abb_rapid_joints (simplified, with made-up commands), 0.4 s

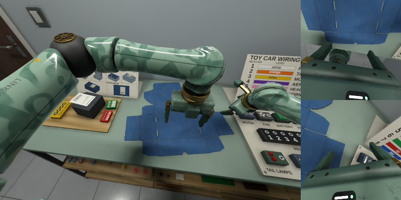R joints 70 60 -68 102 70 -76 21, 601 -347 894, 57 -4 -82, 58 -68 44, 110. L joints 108 0 -93 94 131 -105 126, 406 -74 985, 0 0 -100, 0 -100 0, 110. Torso joints 282. Base. Head 8 46. Camera 169 11 1319, 69 10 -72, 14 -99 0
T_ROB_R: MoveAbsJ [69.8,59.9,-68.3,101.9,70.2,-75.8,21.0], v10, fine, tool0;
T_ROB_R: g_MoveTo 110.0;
T_ROB_L: MoveAbsJ [108.2,0.4,-92.9,93.5,131.4,-105.0,125.8], v10, fine, tool0;
T_ROB_L: g_MoveTo 110.0;
Set_torso [282.3];
Set_base [0.0,0.0,0.0];
Set_head [8.2,45.7];

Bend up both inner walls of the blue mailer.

T_ROB_R: MoveAbsJ [76.8,53.0,-70.7,91.2,95.6,-95.5,40.8], v150, fine, tool0;
